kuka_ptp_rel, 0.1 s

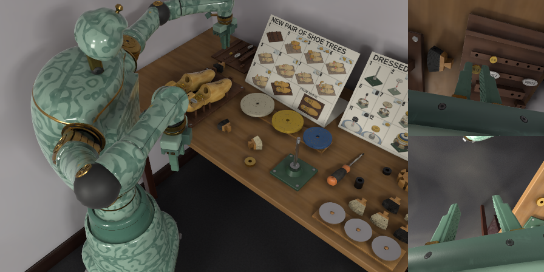R joints 143 49 -107 130 -89 104 -133, 339 -183 1120, -1 0 -100, 7 100 0, 53. L joints 73 84 -68 62 122 -104 -28, 388 688 931, 0 -1 -100, 61 79 -1, 14. Torso joints 300. Base. Camera 562 -937 1982, -13 70 -71, 99 13 -6

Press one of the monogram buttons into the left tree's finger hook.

R: PTP_REL {A1 -0.13, A2 -0.57, A3 0.13, A4 -0.25, A5 0.11, A6 -0.10, A7 0.30}
L: PTP_REL {A1 -0.05, A2 -0.42, A3 -0.01, A4 -0.98, A5 0.00, A6 0.07, A7 -0.64}
L: GRIP(6.4)
SET_base({forward -3.3, left -13.7, turn_left -0.02})
